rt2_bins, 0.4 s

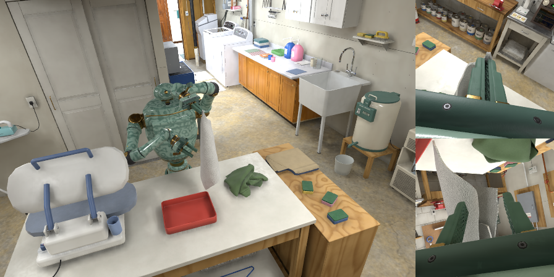R 503 82 252, 54 68 -50, -79 62 0, 50. L 600 136 567, 84 42 -34, 46 -89 1, 3. Base. Camera 1869 -99 1162, -84 17 -51, 25 97 -8

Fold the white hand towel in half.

0 129 133 134 139 122 117 139 130 127 128 128 129 131 255 128 128 128
